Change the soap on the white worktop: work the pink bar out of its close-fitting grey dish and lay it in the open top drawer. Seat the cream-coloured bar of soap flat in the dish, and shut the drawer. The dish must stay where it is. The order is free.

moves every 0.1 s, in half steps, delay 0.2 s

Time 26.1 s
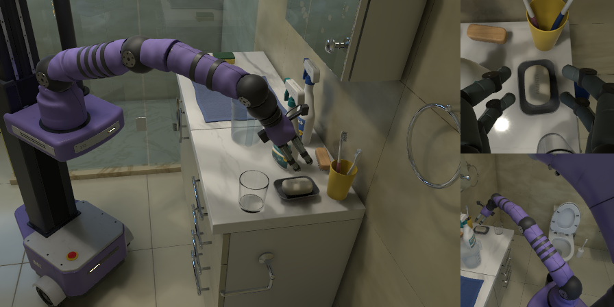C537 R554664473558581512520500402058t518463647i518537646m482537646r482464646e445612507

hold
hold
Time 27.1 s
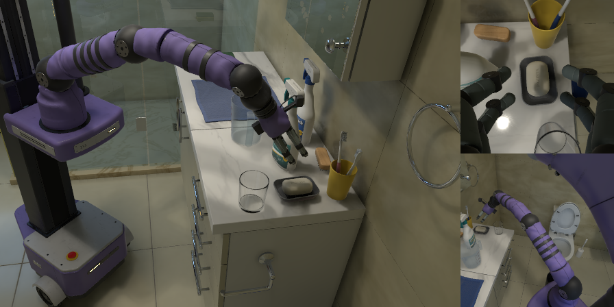C537 R552661472558581512520500402058t518463647i518537646m482537646r482463646e444610508

done
